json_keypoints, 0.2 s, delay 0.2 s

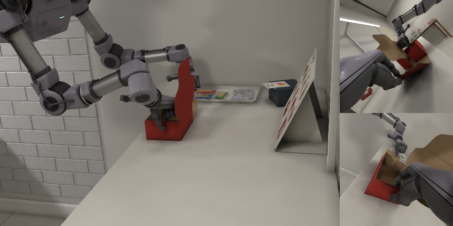R 491 -86 58, 4 20 -98, 19 96 21, 9, tips 15 29 125, 22 63 126, 5 43 74, -11 40 66, -27 38 59. L 506 207 46, 30 -55 -78, -17 78 -61, 0, tips 14 -36 125, 20 -48 125, 5 -44 64, -12 -41 57, -27 -39 52. Base. Camera 931 -1390 588, -29 90 -34, 96 28 -8
{"right": {"points": [486.1, -110.6, 175.4, 488.6, -100.6, 55.0, 494.3, -72.4, 61.0], "thumb": [15.1, 29.0, 124.5], "index": [21.9, 63.3, 125.7], "middle": [5.0, 43.3, 74.0], "ring": [-11.3, 39.8, 65.8], "little": [-27.1, 37.9, 59.4]}, "left": {"points": [470.6, 272.3, 140.0, 504.6, 214.6, 39.9, 508.0, 199.0, 52.1], "thumb": [14.5, -36.3, 124.6], "index": [20.5, -48.0, 124.7], "middle": [5.0, -43.9, 64.0], "ring": [-11.6, -41.3, 57.1], "little": [-27.4, -38.8, 52.3]}, "base": [0.0, 0.0, 0.000]}

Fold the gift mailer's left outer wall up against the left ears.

{"right": {"points": [473.4, -114.2, 173.0, 476.6, -99.7, 53.6, 480.3, -80.4, 57.7], "thumb": [15.0, 37.4, 124.5], "index": [21.1, 53.7, 125.8], "middle": [5.0, 43.5, 73.9], "ring": [-11.4, 39.8, 65.5], "little": [-27.4, 37.9, 59.5]}, "left": {"points": [470.4, 272.1, 140.0, 504.3, 214.7, 39.8, 507.8, 199.1, 51.8], "thumb": [17.5, -61.6, 114.3], "index": [19.0, -29.4, 115.4], "middle": [5.0, -44.3, 63.2], "ring": [-11.6, -42.1, 56.5], "little": [-27.4, -39.8, 51.4]}}
